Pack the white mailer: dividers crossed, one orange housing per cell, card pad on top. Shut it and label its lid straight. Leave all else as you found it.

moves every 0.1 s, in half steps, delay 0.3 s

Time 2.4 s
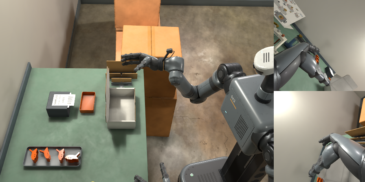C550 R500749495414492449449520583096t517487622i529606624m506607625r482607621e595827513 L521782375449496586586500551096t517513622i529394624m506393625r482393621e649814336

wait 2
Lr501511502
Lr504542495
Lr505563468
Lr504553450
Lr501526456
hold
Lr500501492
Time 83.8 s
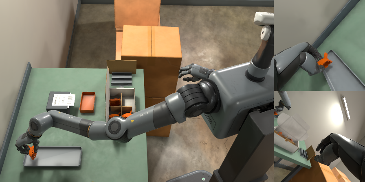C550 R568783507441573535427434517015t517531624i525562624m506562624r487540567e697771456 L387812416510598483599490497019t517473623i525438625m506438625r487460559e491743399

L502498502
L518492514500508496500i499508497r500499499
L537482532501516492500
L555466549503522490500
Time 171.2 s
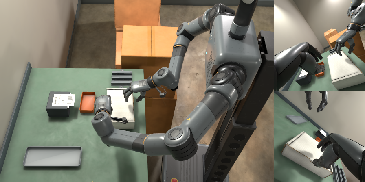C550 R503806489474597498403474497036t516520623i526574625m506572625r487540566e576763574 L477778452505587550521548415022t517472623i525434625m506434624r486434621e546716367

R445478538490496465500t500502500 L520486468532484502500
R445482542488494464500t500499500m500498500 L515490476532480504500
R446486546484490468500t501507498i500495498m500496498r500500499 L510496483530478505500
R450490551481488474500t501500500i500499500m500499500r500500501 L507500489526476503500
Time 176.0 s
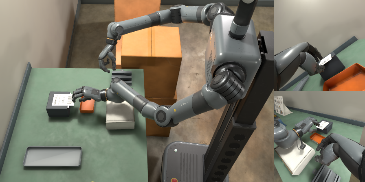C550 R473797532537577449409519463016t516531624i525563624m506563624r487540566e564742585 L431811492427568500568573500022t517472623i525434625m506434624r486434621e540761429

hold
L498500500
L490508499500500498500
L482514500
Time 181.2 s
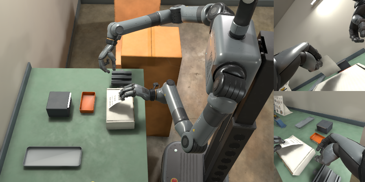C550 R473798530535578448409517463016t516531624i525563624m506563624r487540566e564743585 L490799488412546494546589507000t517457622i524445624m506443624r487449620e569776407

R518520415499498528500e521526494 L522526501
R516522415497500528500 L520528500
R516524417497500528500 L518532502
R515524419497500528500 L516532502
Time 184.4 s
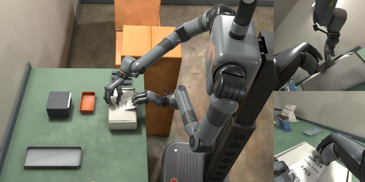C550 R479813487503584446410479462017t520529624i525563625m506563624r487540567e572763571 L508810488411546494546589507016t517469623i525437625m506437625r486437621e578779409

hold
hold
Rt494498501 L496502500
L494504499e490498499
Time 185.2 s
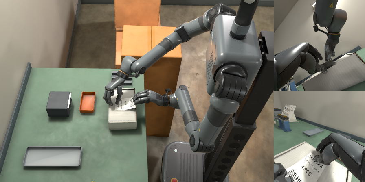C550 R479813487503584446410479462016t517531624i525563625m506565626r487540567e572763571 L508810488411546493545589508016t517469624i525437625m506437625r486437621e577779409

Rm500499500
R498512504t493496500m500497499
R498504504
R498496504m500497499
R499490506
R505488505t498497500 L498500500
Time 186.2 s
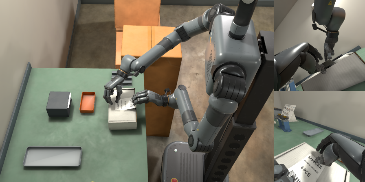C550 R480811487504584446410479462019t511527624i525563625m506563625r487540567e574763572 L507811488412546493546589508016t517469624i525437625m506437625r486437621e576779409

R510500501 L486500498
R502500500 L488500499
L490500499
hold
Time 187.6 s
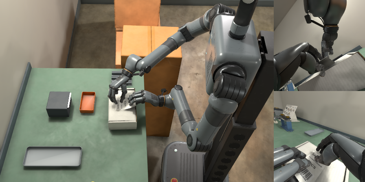C550 R485810488502585447410478462016t516530624i525563625m506563625r487540567e579764574 L503810488412546493546589508016t517469624i525437625m506437625r486437621e575778409

R506500521 L508502499t500495500i500505500m500504500r500503500
R511500542 L514502500t500494500i499506500m500505500r500504500
R516500554 L516502502t500493500i499507500m500505500r500504500
R518502556500502500500 L514502504t500494500i499507500m500505500r500505500
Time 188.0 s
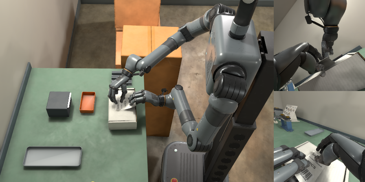C550 R485810488502585447410478462016t516530624i525563625m506563625r487540567e579763575 L503810488412546493546589508016t517469624i525437625m506437625r486437621e575778409

R515506548 Lt500494499i499506499m500505500r500504500
R512510536 Lt500495499m500505500r500505500
R506516519 L500500498t500497499i500503499m500500499r501506500
R503520506 Lt501492497i500506498m500501498r501508500
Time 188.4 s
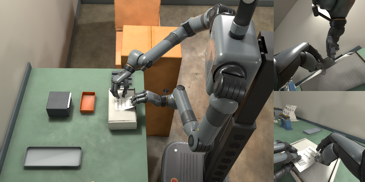C550 R488811500501585447410478463016t516530624i525563625m506563625r487540567e584759583 L506811488412546493546589508001t517462624i524445625m506443625r486442621e577779409

R500514500 Lt502487495i499508497m500502498
R502508500 Lt502486495i499509497m500504499
L494492499r500501500
L488482499
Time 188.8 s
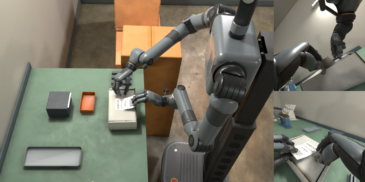C550 R489813503501585447410478463016t517531623i525563625m506563625r487540567e584758584 L506811488412546493546589508000t517460624i524447625m506445624r487450621e577779409

Rm500501500 L482474498
L478472499t502488496i499509496m500503498
Rt498498500 L476474499e483494492
L478476497
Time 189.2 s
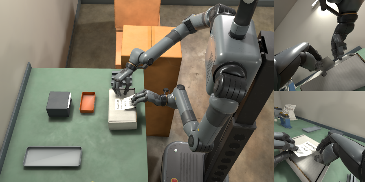C550 R490813504501585447410478463015t518531623i525563625m506563625r487540567e584758584 L505808488412546493546589508000t517459623i524447625m506445625r487452621e576778408

Rt498498501 L482476498
Rt498498501 L488480499
L494488499
hold
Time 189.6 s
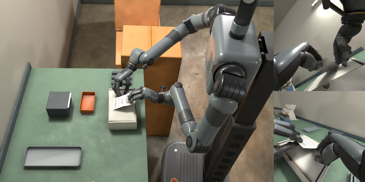C550 R490813503501585447410478463016t517531623i525563625m506563624r487540567e584758584 L500802488412546493546589508000t516459623i524448625m506445624r487452621e573777407

Rt498497500
hold
hold
Rt498497501
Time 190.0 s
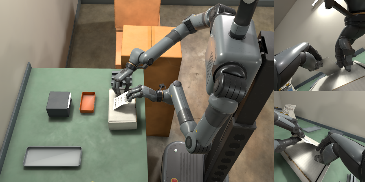C550 R490813503502585447410478463016t517531623i525563625m506563625r487540567e584758584 L499800488412546493546589508000t516459623i524448625m506445624r487452621e573777406

R500504498 L496500500
R502498498 L490498499
R500490500t498497501 L484500498
R492484501 L484502498
R486480502t501500500 L492508499
R480480502t501502499 L502516500
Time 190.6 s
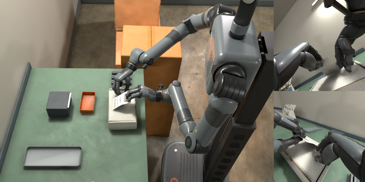C550 R490813503502585447410479462018t516529624i525563625m506563625r487540567e585758584 L497800487412546493546589508000t516459623i524448625m506445624r487452621e572777406

R480484498 L510524501
R483488494t501501499 L514528502
R488494484 L516530500
R493498473 L514530500
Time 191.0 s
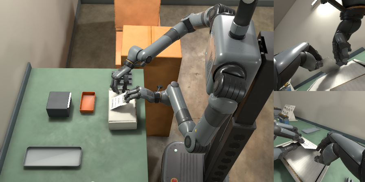C550 R486809503502585447410478462017t516530624i525563625m506563625r487540567e582756584 L497804487412546493546589508000t516459623i524448625m506445624r487452621e572777407

R499502456 L510528499e499502508
R501504442 L506526501
R503508442 L502520500
R501514454
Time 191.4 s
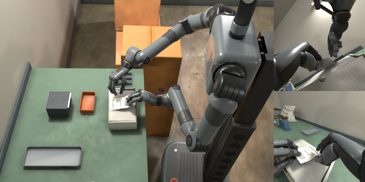C550 R484808498502585447410478462017t517530623i525563625m506563625r487540567e579759581 L500810488411546493546589508000t516459623i524448625m506445624r487452621e574778409

R501520472 Lt502489496r500503499
R502520486
R500520496 Lt501494498i500504498m500502499r500502499
R500518500 Lt500499500i500499500m500500501r500499500
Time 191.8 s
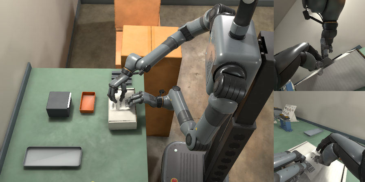C550 R484811488502585447410478462017t517530623i525563625m506563625r487540567e578764573 L500812488411546493545589508000t517459623i524448625m506445624r487451621e574778410

R500518500 Lt500501500m500499500r500499500
R500516500t498498501 Lt500501500i500498500m500497500r500499500
L500498498t500501499i500497500m500497500r500498499
Rt497498501 L500494498t499500499i500497500m500496500r500497500
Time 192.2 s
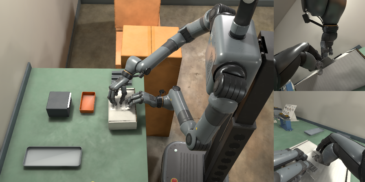C550 R484813487501585447410478463015t519532623i525563625m506563624r487540567e578765572 L500813488412546493546589508000t517461624i524447625m506445625r487449622e574778410

Rm500500501 L500490500t499505499i501492500m500494500r499487501
Rt496498501 L502488500t499505499m500496500r499492499
L502490500r499493499
Rt495498501 Lt500500498
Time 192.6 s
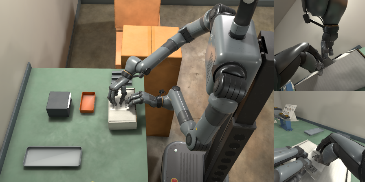C550 R484813487501585447410478463015t519532623i525563625m506563624r487540567e578765572 L500812488412546493546589508009t517467624i524443625m506440624r487444622e574778410

Rt495497501 Lt500497498r500499500
hold
Rt495497500m500501500 Lt500495499
Lt500494499
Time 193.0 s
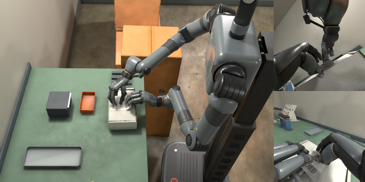C550 R484813487501585447410478463015t518532624i525563625m506563625r487540567e578765572 L500811488412546493545589508019t517473623i525438625m506438624r486437621e574778410

Rt494496500
R498500500500500500500 L498500500t500494499
hold
Rt496496500
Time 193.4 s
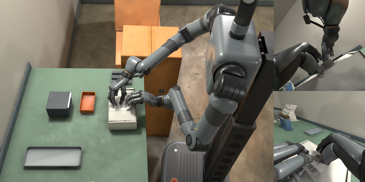C550 R484813487502585447410478463015t518532624i525563625m506563625r487540567e578765572 L500811487411546493545589508016t517471623i525438625m506438624r486437621e574778410

Lt499498500
Rt498498500
hold
R500510502t499498500 Lt499500500
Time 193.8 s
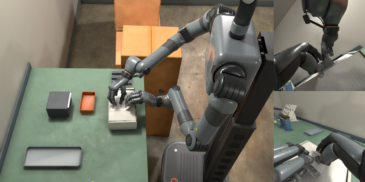C550 R484813487502585447410478463017t515530624i525563625m506563625r487540567e578765572 L500811487412546493546589508012t517467623i525438625m506438624r486437621e574778410

R500516502
R502518502t499498500 Lt500500501
Lt500500501
Rt498497501 L504502500
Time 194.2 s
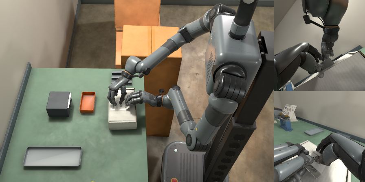C550 R484813487501584446410478463017t516530623i525563625m506563625r487540567e578765572 L500811488411546493546589508013t516467623i525438625m506438624r486437621e574778410

Rt498497501 L508502499t500501500
L514500500
L520498500t500499499
R500514498 L524496503
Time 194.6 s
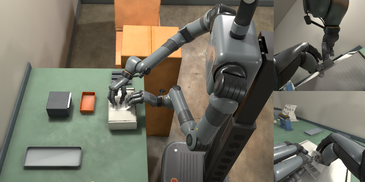C550 R484813487501585447410478463016t517531623i525563625m506563625r487540567e578765572 L501811488411546493546589508015t517469624i525438625m506438624r486437621e574778410

Rt496498501 L526496503t500496498
Rt495498501 L516498500t500499499
Rm500499500
hold
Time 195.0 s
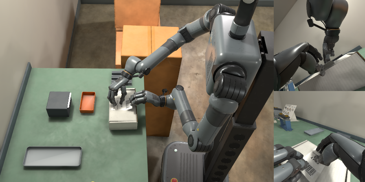C550 R484813487501585447410478463016t518530624i525563625m506563625r487540567e578765572 L506810488411546493545589508014t517468623i525438625m506438624r486437621e577779409

L496502500
Rt495498500
Rm500501500
hold
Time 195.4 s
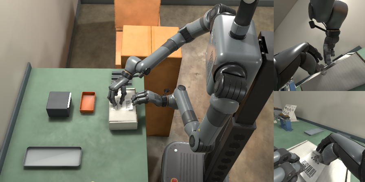C550 R484813487502584447410478463016t518531624i525563625m506563625r487540567e578765572 L507810488411546493545589508014t517468623i525438625m506438624r486437621e577779409

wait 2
L494504499
Rt495498500
L494502499
Rt495498499
hold
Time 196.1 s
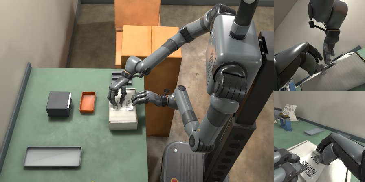C550 R484813487502584447410478463016t517530624i525563625m506563625r487540567e578765572 L506811488411546493545589508014t517468623i525438625m506438624r486437621e577779409

R498516502500500496500 L501496494
R496514502501498488500t495498500 L514486480
R496512502504498484500 L520480468500502500500
Rm500500501 L514480463500506498500e502484448
L505480458498512496500t500506500i501495500m500494500r499495500e494474433
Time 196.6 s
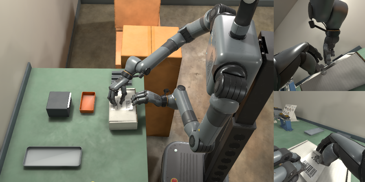C550 R484813487504584446409480462017t517530623i525563625m506563624r487540567e576764572 L507810487411546493545589508014t517468623i525438625m506438624r486437621e578778406

Rt498499501 L494478445497522494500t500512500i501489500m500489500r499491500e489456408
R504510504 L488474432497530494500t500516500i501484500m500486500r499488500e485432388
R505502505502500502500t499499501 L486470426497534492500t500513500i501487500m500487500r499489500e481412385
R511494505501500508500 L486470426497536492500r499490500
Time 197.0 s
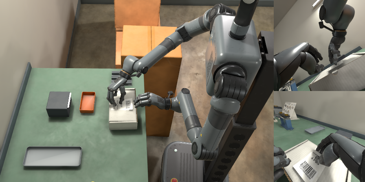C550 R484813487508585447409485462017t514530623i525563625m506562624r487540567e574763572 L510805478412548499548588504019t517471623i525435624m506435624r486435621e577772391

R526488505499500512500t500498500 L486470426497536492500
R540484505499500512500t502500500 L488470426497536492500
R552490504499500510500t503501500 L490468426497534490500
R550500504499500510500 L489468424497534492500
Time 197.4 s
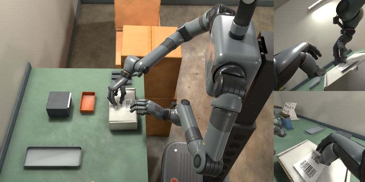C550 R485812487505585448410482461017t514529624i525563625m506563625r487540567e579764574 L507799463418554520553584488048t516485623i527421625m506421624r485422621e574750367

R536510502499500508500 L487470424499536492500
R518518500 L486474430497532492500
R508524499 L488480444497526492500
R502522500 L492486463499518494500
